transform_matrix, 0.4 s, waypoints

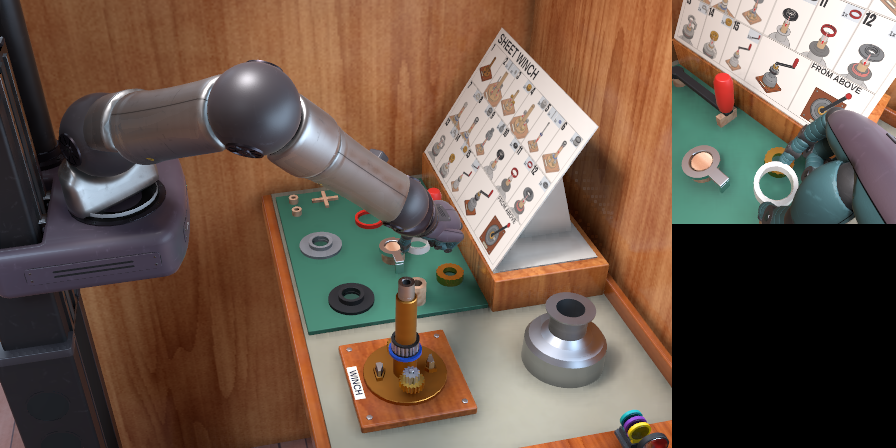R 530 30 135, -15 42 -89, 94 34 0, 24, tips 16 18 124, 15 70 125, 6 44 65, -10 42 58, -21 41 53. Base. Camera 206 -1041 954, 14 81 -57, 98 -19 -3
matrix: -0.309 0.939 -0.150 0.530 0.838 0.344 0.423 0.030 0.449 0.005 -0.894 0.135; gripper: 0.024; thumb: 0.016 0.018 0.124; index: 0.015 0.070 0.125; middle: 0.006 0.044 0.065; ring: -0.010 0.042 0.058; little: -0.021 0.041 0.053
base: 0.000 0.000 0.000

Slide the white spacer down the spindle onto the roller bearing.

matrix: -0.310 0.938 -0.157 0.486 0.837 0.347 0.424 -0.080 0.452 0.000 -0.892 0.200; gripper: 0.009; thumb: 0.016 0.031 0.122; index: 0.016 0.059 0.123; middle: 0.006 0.045 0.063; ring: -0.010 0.043 0.056; little: -0.021 0.041 0.051
